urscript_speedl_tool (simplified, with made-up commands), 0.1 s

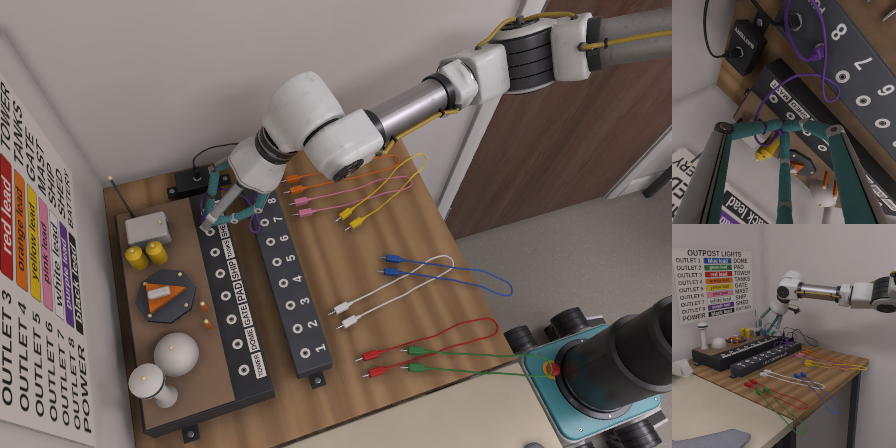R -177 713 423, -55 83 -10, 48 21 -85, 4, tips 0 -9 199, 2 1 197, -11 8 199. Base. Camera 802, 4 86 51, 100 -5 0

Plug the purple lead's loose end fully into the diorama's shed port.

speedl(in_tool([0.011, 0.000, 0.017, 0.00, 0.00, 0.00]), a=5)
rq_move(255)
set_thumb([0.000, 0.000, 0.000])
set_index([0.000, 0.000, 0.000])
set_middle([0.000, 0.000, 0.000])
set_base([0.000, 0.000, 0.00])
